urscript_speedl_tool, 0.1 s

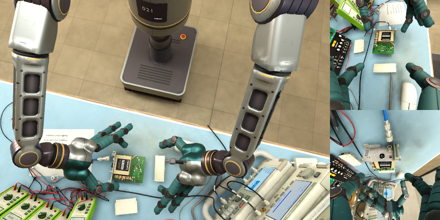R -179 950 -7, 65 75 -12, 16 1 99, 140, tips 0 -86 232, 37 164 207, 0 83 234, -37 157 213. L 8 956 -14, -65 76 -6, 3 10 99, 147, tips 0 89 232, 37 -164 207, 0 -86 235, -37 -162 209. Camera 1970, 1 97 23, 100 -1 0

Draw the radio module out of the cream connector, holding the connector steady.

speedl(in_tool([-0.032, 0.024, -0.128, -0.02, -0.09, -0.02]), a=5) # right
rq_move(78) # right
set_thumb([0.000, 0.000, 0.000]) # right
set_index([0.000, 0.000, 0.000]) # right
set_middle([0.000, 0.000, 0.000]) # right
set_ring([0.000, 0.000, 0.000]) # right
speedl(in_tool([0.060, 0.038, -0.117, 0.05, 0.30, 0.02]), a=5) # left
rq_move(68) # left
set_thumb([0.000, 0.000, 0.000]) # left
set_index([0.000, 0.000, 0.000]) # left
set_middle([0.000, 0.000, 0.000]) # left
set_ring([0.000, 0.000, 0.000]) # left
